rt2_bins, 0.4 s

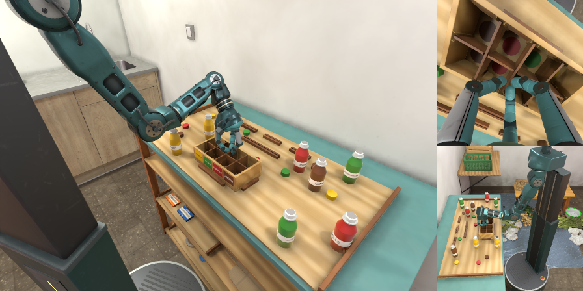R 394 -255 80, -5 -6 -100, 49 87 -8, 8, tips 0 -16 153, 9 5 152, -9 5 152. Base. Camera -266 -475 577, 76 31 -57, 35 -94 -4

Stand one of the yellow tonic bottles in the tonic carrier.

0 128 128 133 128 128 128 220 128 130 128 130 129 129 127 129 128 128 128 128
